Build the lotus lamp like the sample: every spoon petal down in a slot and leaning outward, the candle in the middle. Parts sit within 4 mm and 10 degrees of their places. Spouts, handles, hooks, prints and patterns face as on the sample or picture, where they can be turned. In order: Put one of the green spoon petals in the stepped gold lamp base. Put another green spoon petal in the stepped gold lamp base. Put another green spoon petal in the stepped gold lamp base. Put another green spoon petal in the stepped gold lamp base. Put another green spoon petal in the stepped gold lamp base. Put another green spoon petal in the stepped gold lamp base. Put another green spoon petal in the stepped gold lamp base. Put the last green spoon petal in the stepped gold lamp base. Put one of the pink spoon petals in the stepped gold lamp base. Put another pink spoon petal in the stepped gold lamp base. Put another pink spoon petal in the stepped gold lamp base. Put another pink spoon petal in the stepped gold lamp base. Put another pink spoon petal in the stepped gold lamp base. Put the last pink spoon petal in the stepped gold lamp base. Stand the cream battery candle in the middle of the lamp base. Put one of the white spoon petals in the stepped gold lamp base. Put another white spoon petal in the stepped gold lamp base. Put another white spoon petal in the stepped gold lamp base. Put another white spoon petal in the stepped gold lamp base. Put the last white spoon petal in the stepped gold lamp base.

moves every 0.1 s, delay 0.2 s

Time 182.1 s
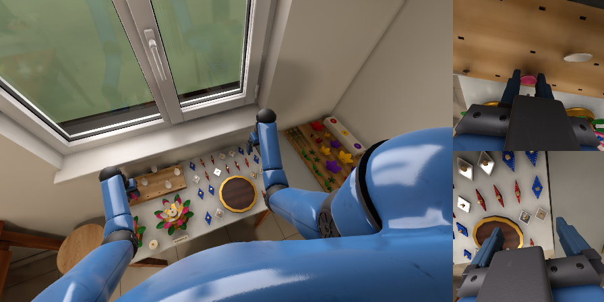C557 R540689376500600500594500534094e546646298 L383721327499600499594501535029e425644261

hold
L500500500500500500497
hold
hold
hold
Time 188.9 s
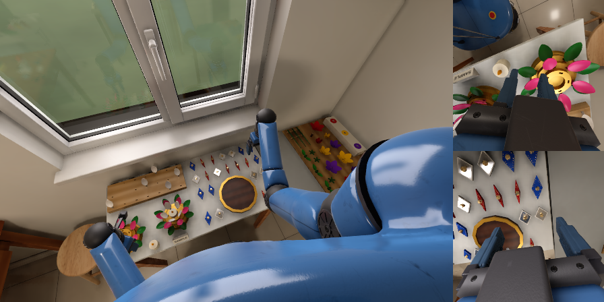C557 R540689376500600500594500534094e545646298 L405708268499600496406500533040e459652211

L521500504502534499500
L522500504501534499500
L521502505501535499500
L520506504501533498500
L513513502500521499500
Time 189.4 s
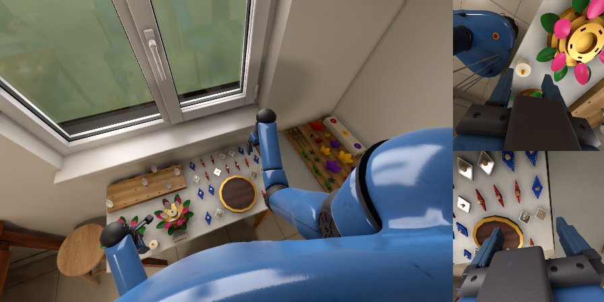C557 R540689376500600500594500534094e545646298 L417709271499600500447500585052e460650204

L505517501500509500500
L501511500
hold
hold
hold
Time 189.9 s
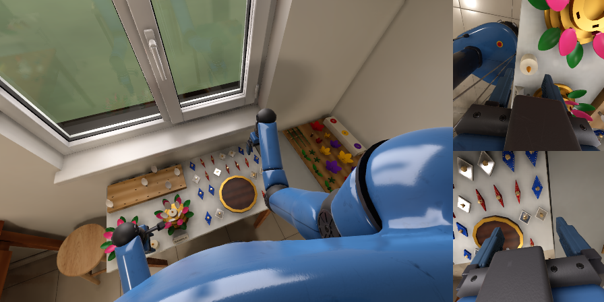C557 R540689376500600500594500534094e546646298 L420714271500600500466500594052e460650202

L499506500
L497513499500500499497
L497519499
L499521500
L500519500
L500516500500500501497
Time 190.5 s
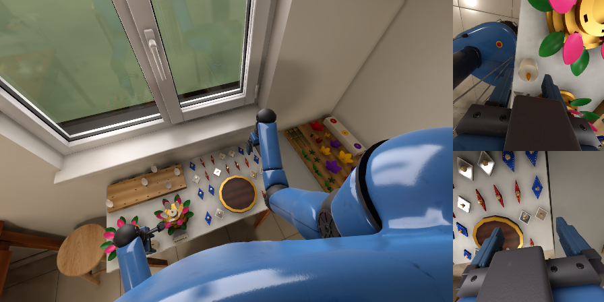C557 R540689376500600500594500534094e546646298 L419722271501600500465500594049e459650204

L500509500
L501502500500500500497
hold
L500499500500500500497
hold
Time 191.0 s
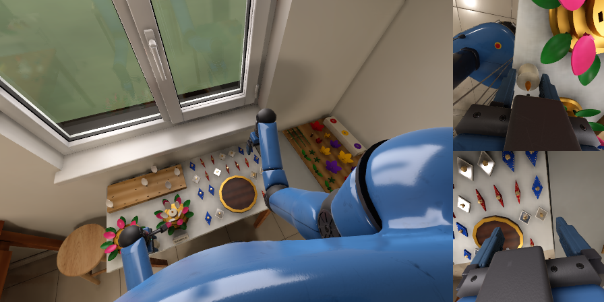C557 R540689376500600500594500534094e546646298 L419727271500600500465500594043e459651204

L500500499500500500497
hold
L500500500500500500497
hold
hold
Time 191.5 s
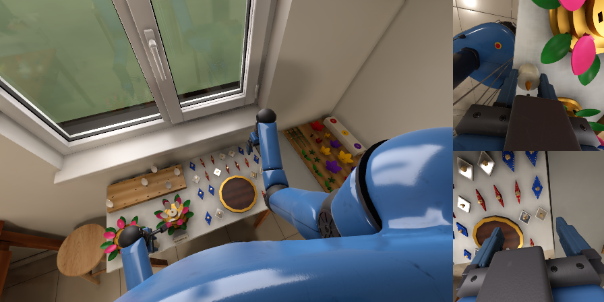C557 R540689376500600500594500534094e546646298 L419726271500600500465500594037e459651204

hold
L500490500
L500478500
L498463500
L494453501
L478457505
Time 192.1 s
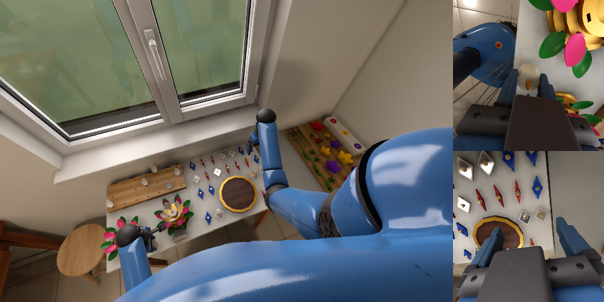C557 R540689376500600500594500534094e546646298 L419717271500600500465500594037e460650203

L459467509
L446482512
L441497513
L447510511
L459517508
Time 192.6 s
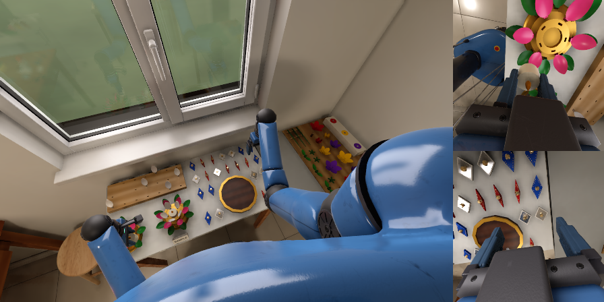C557 R540689376500600500594500534094e545646298 L397703276500600500465500594037e452654219

L478519505
L494517501
L500510500
L501503500
hold
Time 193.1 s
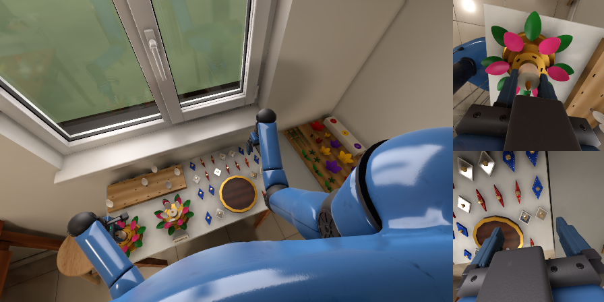C557 R540689376500600500594500534094e546646298 L386711278500600500465500594037e446654226

hold
L500503500
L500507500500500499500
L500509500
L500508500
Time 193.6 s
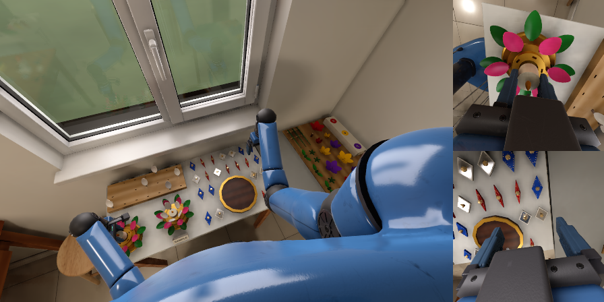C557 R540689376500600500594500534094e546646298 L386713278501600500465501594037e446654226

L500507500
L500507500
L500504500
hold
hold
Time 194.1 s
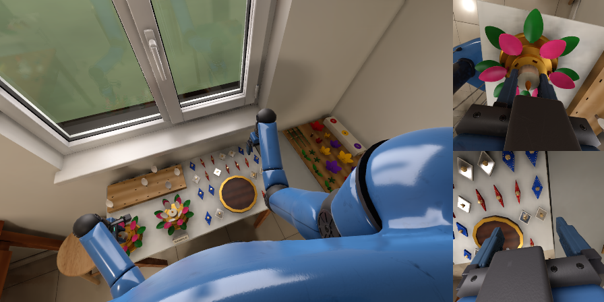C557 R540689376500600500594500534094e546646298 L386717278501600500465501594037e445654226

L500500499500500500509
hold
hold
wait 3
L500498500
L500491501
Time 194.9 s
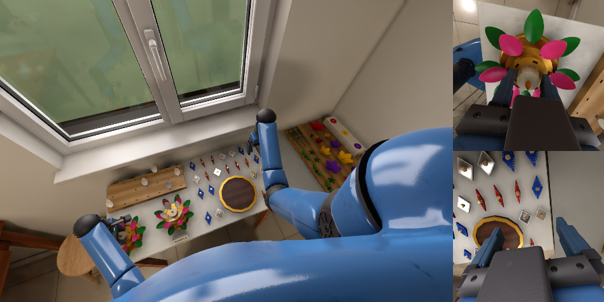C557 R540689376500600500594500534094e546646298 L386717278501600500465501594046e445654226

L501481503500501500500
L502470512499507502500
L505466524499515505497
L507476539499523508500
L509489551499530510500
